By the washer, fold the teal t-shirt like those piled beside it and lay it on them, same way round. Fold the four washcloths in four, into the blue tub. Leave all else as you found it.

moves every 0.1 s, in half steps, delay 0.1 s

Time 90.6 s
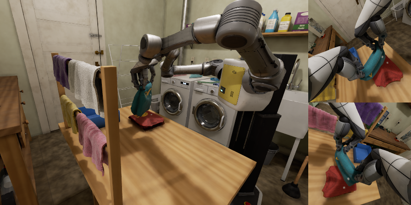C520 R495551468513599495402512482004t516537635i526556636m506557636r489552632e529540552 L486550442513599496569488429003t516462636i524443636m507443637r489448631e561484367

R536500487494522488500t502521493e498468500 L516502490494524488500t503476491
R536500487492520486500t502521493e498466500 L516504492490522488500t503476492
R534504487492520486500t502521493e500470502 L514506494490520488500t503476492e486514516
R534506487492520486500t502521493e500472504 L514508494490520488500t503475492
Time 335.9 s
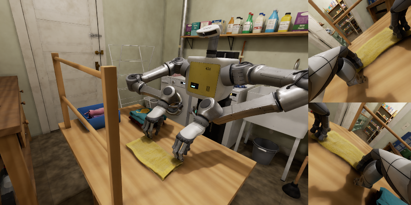C520 R505606416495600495430493429032t515527634i525574636m507575636r489575631e467557505 L536606381493600496579508560032t515473634i525425636m507425635r488425631e632520362

R506464508506488494500e488468506 L512472502506512492500
R498454500502480496500 L510468494502520496500
R496450498502474498500 L506466488500524498500
R494452498502474500500 L504468486500526498500
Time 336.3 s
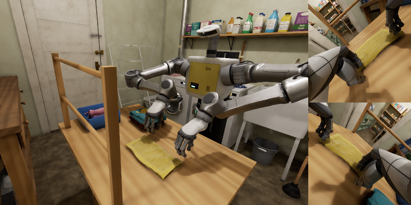C520 R505597417499600498440498420032t515527634i525574636m507575636r489575631e464549508 L538600380497600498587503550032t515473634i525425636m507425635r488425631e637513364

R494458498502474498500 L502470486500526498500
R496464498502476498500 L502472486500526500500
R496470498500476498500 L500476486502524498500e510466508
R496480498500474500500 L500480484502524498500e502468508
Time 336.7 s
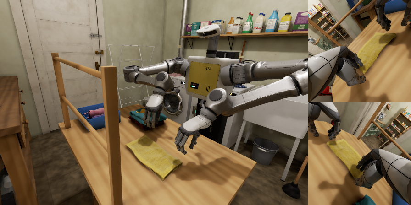C520 R505590416500600500456499410032t515527634i525574636m507575636r489575631e461543511 L538595376499600500595501532032t515473634i525425636m507425635r488425631e641506366

R496488498500474500500 L496482486500526498500e494470508
R498494496500476502500 L494488488500526498500e488470506
R502498492498476502500 L492492486502524498500
R506500490498476502500 L490494484504524498500
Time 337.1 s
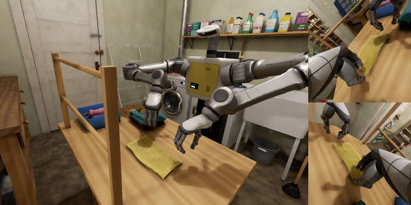C520 R504588415498600500471499404032t515527634i525574636m507575636r489575631e460541513 L537593373500600500599500516032t515473634i525425636m507425635r488425631e641501367

R510500486498476504500 L486496480506524498500e454458509
R512498484498476504500 L482496478506524498500e440450513
R512498484498478502500 L482494478504520498500e430448516
R512498486498482502500 L483494476500516498500e438466513
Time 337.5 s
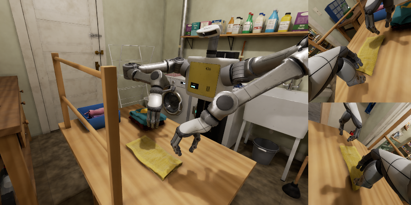C520 R506589410496600498491498400032t515527634i525574636m507575636r489575631e461539512 L534592368501600505600499496032t515473634i525425636m507425635r488425631e629490370

R516498484498482502500 L480496478500518498500e464510495
R518500478498478504500 L476496479504522498500e488556478
R521500472498476504500 L477498475506524496500
R523500470498476502500 L477498473506526496500
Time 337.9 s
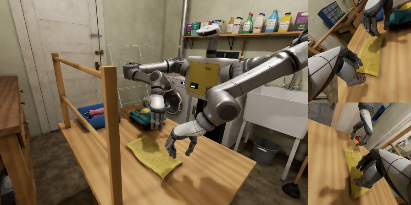C520 R509589406494600497505497400032t515527634i525574636m507575636r489575631e462539509 L529592363503600507599498483032t515473634i525425636m507425635r488425631e626493369

R523500470498476502500 L475496475506526498500
R523500472498476504500 L474496477506524500500
R523500472498474504500e515484468 L478496480504524498500
R523500470498474502500 L480498484504524498500
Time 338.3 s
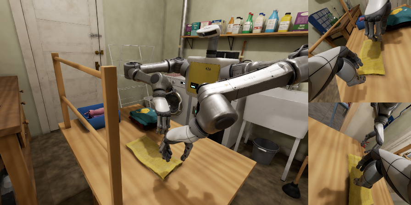C520 R514589399492600495523497403032t515527634i525574636m507575636r489575631e464537503 L524591357506599511594498465032t515473634i525425636m507425635r488425631e622506365

R523502466498476502500 L482500488504524500500
R523510462500476502500 L484504492506524502500
R527514459500476502500 L486510496504524504500
R529520455502476500500 L484516498504524504500
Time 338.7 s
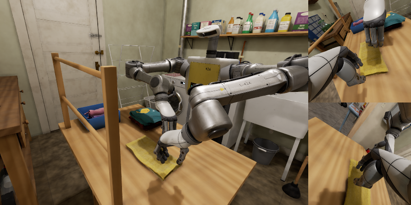C520 R519591391492599493541497409032t515527634i525574636m507575636r489575631e468534495 L520592354508599513586500448032t515473634i525425636m507425635r488425631e614514364

R529524453502474502500 L484522502504524504500e446540505
R529526451500474502500 L482528504504524504500e442540509
R531530449500476502500 L482530506502524504500
R533530445500476502500 L484532508502524504500
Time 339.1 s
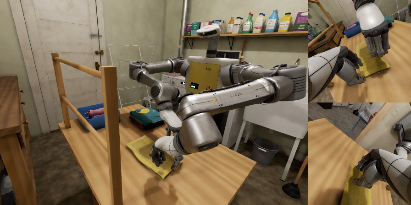C520 R525597380492599494557499418032t515527634i525574636m507575636r489575631e476534484 L517598354507599515575505434032t515473634i525425636m507425635r488425631e605522365

R529524455500480502500 L486524508502520504500
R514510478 L494512506502510502500
R502500498498498500500 L500500506
hold
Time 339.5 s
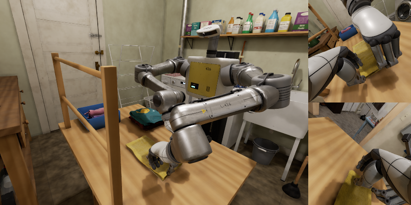C520 R529602371492599494566500425032t515527634i525574636m507575636r489575631e486537474 L514603355506598516567508426032t515473634i525425636m507425635r488425631e597529367

hold
L500498502
R502500502 L500500502
R502504502 L500504504
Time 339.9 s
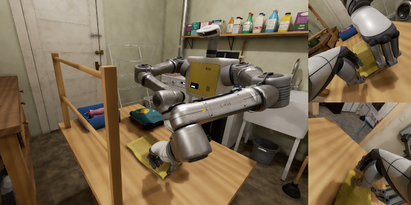C520 R529601372492599493566500425032t515527634i525574636m507575636r489575631e485537475 L514602355506599516567508426032t515473634i525425636m507425635r488425631e597529367

R502510504 L502508504
R502516504 L502514504
R502522502 L500520504
R502524502 L500522504
